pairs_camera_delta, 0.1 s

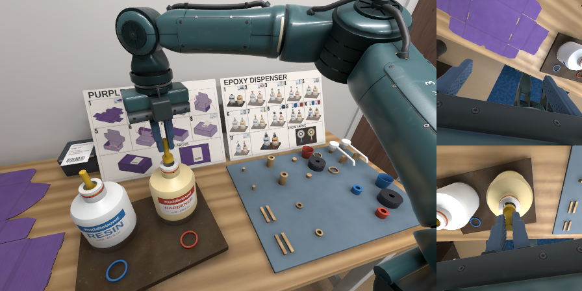R -113 -3 420, 0 81 58, 89 -26 36, 11. L -542 -27 145, 0 81 59, 88 -28 38, 110. Base. Head -19 36. Camera 488, 0 -80 -59

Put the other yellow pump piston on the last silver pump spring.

R: position x=+0 y=+4 z=+3 grip=-4 | head pan=+0.1 tilt=+0.0
